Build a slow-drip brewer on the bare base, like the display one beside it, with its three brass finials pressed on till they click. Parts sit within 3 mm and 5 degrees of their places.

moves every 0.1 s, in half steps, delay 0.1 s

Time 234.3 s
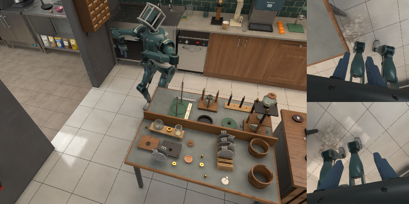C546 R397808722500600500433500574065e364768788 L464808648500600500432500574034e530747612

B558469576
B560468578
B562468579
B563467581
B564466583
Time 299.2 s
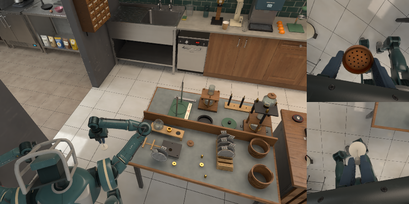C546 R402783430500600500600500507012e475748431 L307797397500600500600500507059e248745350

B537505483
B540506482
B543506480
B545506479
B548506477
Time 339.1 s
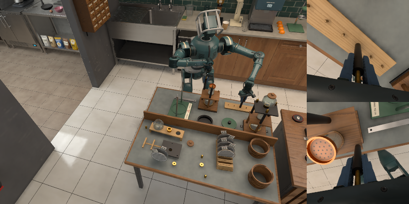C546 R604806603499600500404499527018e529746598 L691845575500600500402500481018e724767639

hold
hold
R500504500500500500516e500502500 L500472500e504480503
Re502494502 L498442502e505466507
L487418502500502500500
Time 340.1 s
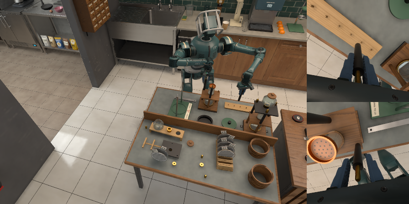C546 R604803603499600500404499527034e529743599 L680822578500600500401500489018e724755639

R498400502 L413444521502520500500e468466476
R489404502 L415444522500520500500e464464475
R462428506 L415442522500518500500e460468475
R434456509 L415444522502518500500e454468474
R413486511 L411444519502518502500
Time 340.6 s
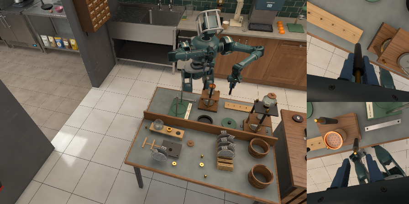C546 R601778603499600500404500527034e526734604 L657807584501600500400501506018e714747633

R408510512 L415448520500518502500
R415522512 L426468519500520500500
R427520510 L441492514500520500500
R446514507500500500500 L466514508502514500500
R465508504 L487524502502508500500
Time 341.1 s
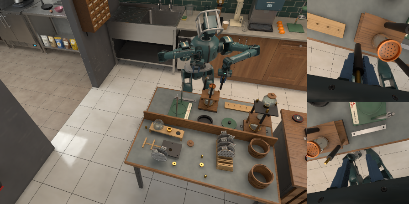C546 R577780606500600500404500527034e503742616 L635797590500600501403500526018e701742626

R483504503 L500518500500504502500
hold
R500500500
hold
hold
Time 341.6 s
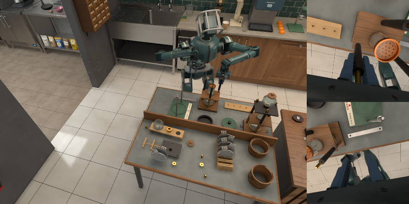C546 R573781607500600500404500527034e501744617 L634800590500600501404499528018e701743625

L501506506
L504510515498500498500
L503508517
L502504513
L501504506
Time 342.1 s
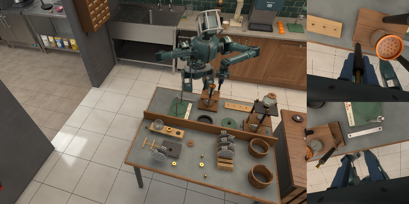C546 R573781607500600500404500527034e501744617 L635801593501600500404501528018e702743626

hold
hold
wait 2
L502506500
L504512501500500502500
L502518500
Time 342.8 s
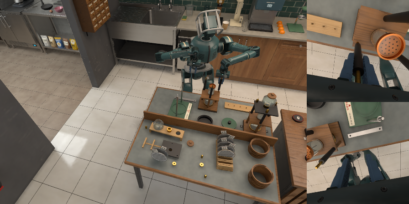C546 R573781607500600500404500527034e501744617 L635803593501600500404500528018e703743626

L500522500e502502500
L498526500
L500526500
L500518500
hold
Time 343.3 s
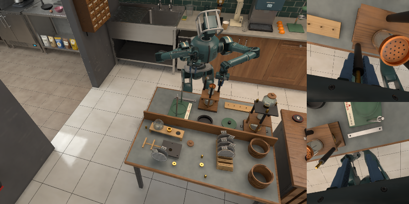C546 R573781607500600500404500527034e501744617 L635809593500600500404500528018e703745626

hold
L500500500498500500516
hold
L500500500500500500500
hold
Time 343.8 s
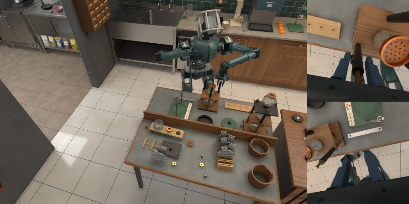C546 R573781607500600500404500527034e501744617 L635809593500600499404500528034e703746626

L500496500
L500474500
L500444500
L500418502
L502404502
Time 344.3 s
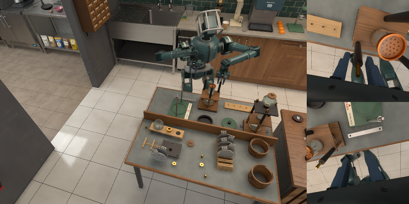C546 R573781607500600500404500527034e501744617 L635801593500600499404500528034e703743626

L507402505
L516410515500498500500e506456525
Re499494504 L540442537500496500500
L565476558500496500500
L577498568500494500500
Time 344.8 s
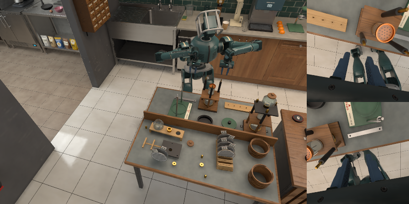C546 R573781607500600500404500527034e501743618 L641780599500600499404500526034e706733633

L577504570502494500500
L575504570502494498500
L575504568e566516575
L570506563500496500500e558518575
L561506555502494500500e549522569
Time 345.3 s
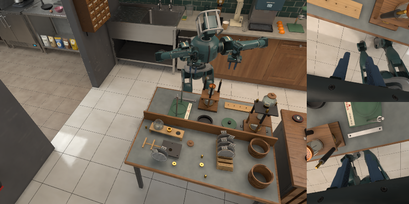C546 R573781607500600500404500527034e501743618 L664780619500600499402500521034e730738655

L546504540
L530502528
L514500513
hold
hold
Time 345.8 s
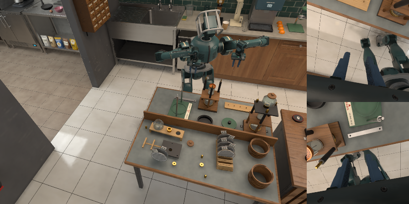C546 R573781607500600500404500527034e501743618 L671781626500600500402500520034e735741664

L500500500500498500500
hold
L500500500 B500499499
B500497495
B499494488
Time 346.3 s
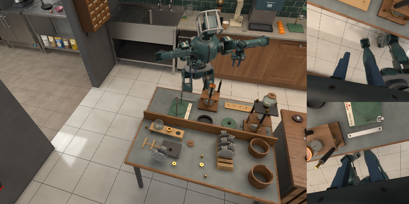C546 R573781607500600500404500527034e501743618 L671781626500600500402500519034e735741663

B499491482
B499487476
B499484471
B498482465
B498479459
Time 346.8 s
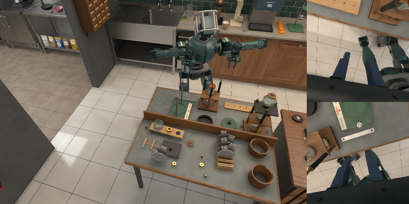C546 R559781609500600500407500536034e490743625 L659781620500600500404500528034e727741654

B498476454
B498474450
B497472445
B496469441
B496467438
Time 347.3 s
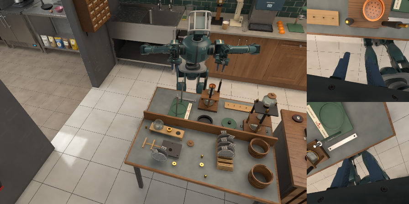C546 R531781619500600500415500553034e466743647 L630781611500600500411500545034e705741632

B496466435
B496465432
B496463429
B495462427
B495462426
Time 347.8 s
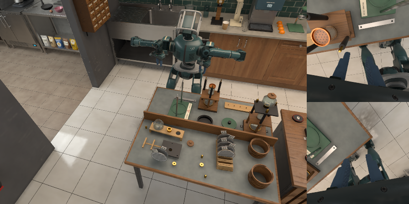C546 R495781641500600500431500573034e440743684 L589781608500600500425500566034e667741610

B495462425
B495461425
B495461425
B495461426
B495462427
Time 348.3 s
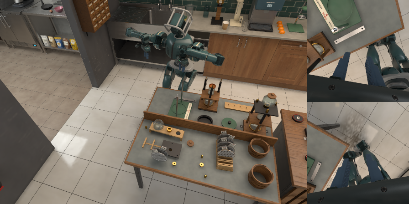C546 R464781676500600500454500589034e424743731 L544781617500600500447500585034e621741597

B496463429
B496465431
B496466434
B496467437
B496469440
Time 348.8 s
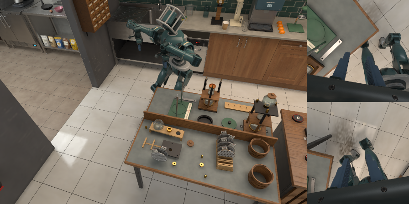C546 R445781714500600500479500598034e421743779 L507781636500600500471500596034e575741597

B497471444
B497473448
B498475453
B498478458
B498481464
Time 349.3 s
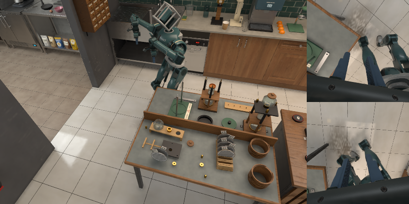C546 R437781746500600500499500600034e427743815 L483781657500600500491500600034e540741605

B499484469
B499487474
B499490480
B499493487
B500496493
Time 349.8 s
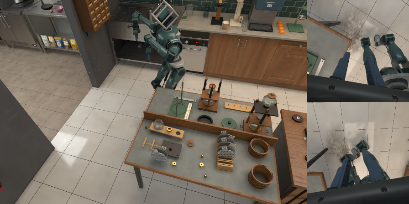C546 R436781762500600500509500600034e433743834 L473781669500600500501500600034e522741613

hold
hold
hold
hold
hold
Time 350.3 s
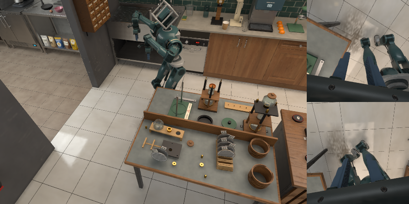C546 R436781763500600500510500600034e434743836 L472781670500600500501500600034e520741614

hold
B502500501
B505499503
B509499506
B513499509
B517498511
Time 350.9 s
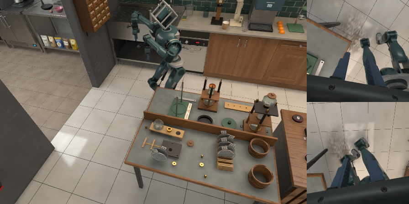C546 R433781761499600500509500600034e431743835 L470781668500600500500500600034e520741613

B521497513
B524497516
B528497518
B532497520
B535496523
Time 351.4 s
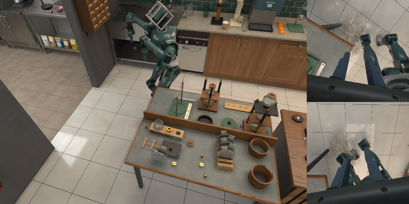C546 R420781752499600500503500600034e415743826 L462781662500600500494500600034e515741610

B538496525
B542495527
B545495529
B548495532
B551495533
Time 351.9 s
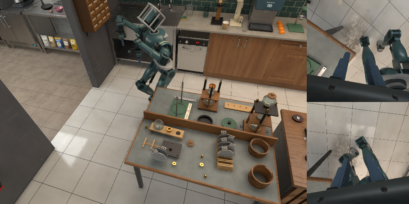C546 R398781735500600500493500600034e387743809 L449781649500600500484500599034e507741603

B554495535
B557495537
B560495539
B562494540
B564494541
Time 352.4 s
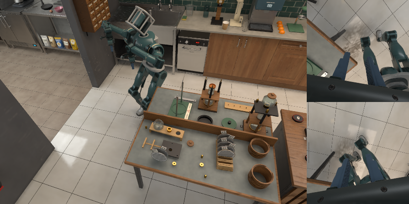C546 R371781707500600500479500598034e350743780 L434781630500600500471500596034e498741593

B565494542
B567494544
B569494545
B571494546
B572494546
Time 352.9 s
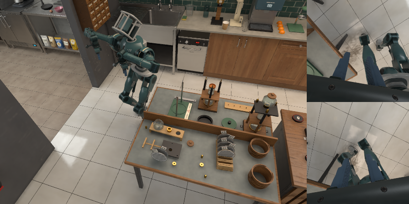C546 R341781666500600500461500592034e305743730 L417781602500600500454500589034e487741575

B573494547
B574494548
B575493549
B575493549
B576494549
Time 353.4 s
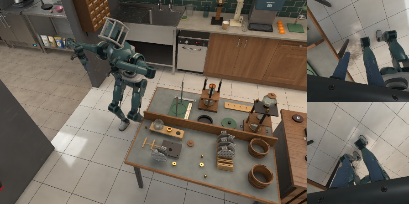C546 R322781625500600500447500585034e278743688 L407781574500600500440500580034e481741561

B576494549
B575494549
B575493548
B574493548
B574494548
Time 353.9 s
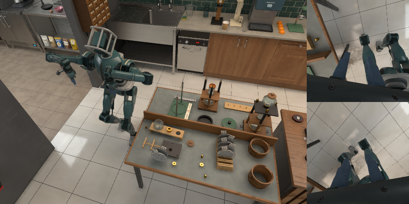C546 R308781576500600500432500573034e254743629 L402781541500600500426500567034e476741542

B573494547
B572494546
B570494546
B568494545
B567494543
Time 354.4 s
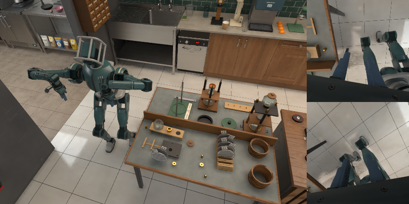C546 R304781527500600500420500560034e241743569 L402781509500600500415500553034e475741524

B565494542
B563494541
B561494540
B559494538
B556495536
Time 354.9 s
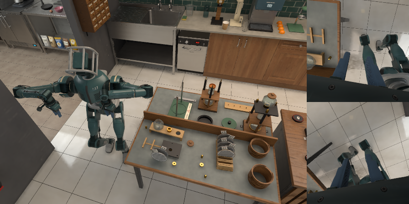C546 R308781484500600500412500547034e239743515 L407781482500600500408500539034e477741507

B553495534
B550495532
B547495531
B544496529
B541496527
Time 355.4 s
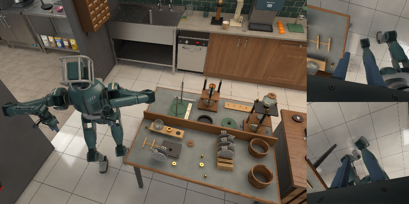C546 R315781450500600500406500535034e243743471 L414781461500600500404500527034e481741494

B537496524
B534496522
B531496520
B527497517
B523497515
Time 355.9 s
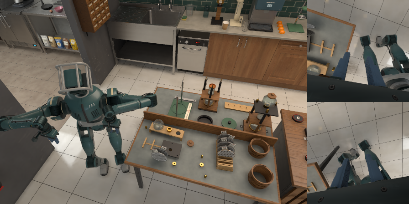C546 R323781428500600500404500527034e250743441 L421781447500600500402500519034e484741486

B519498513
B515498510
B512499507
B508499505
hold
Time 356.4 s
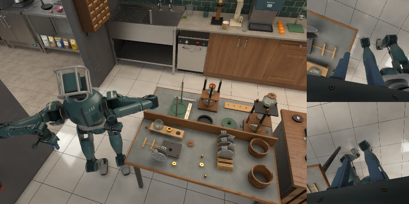C546 R327781417500600500403500523034e254743426 L424781440500600500401500515034e486741481

hold
hold
B501499502
B503498505
B504496509
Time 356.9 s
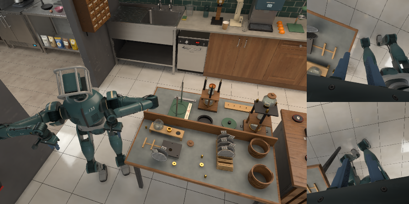C546 R328781417500600500403500523034e255743425 L425781440500600500401500514034e487741481

B506493514
B508491519
B510489524
B512487529
B514485533
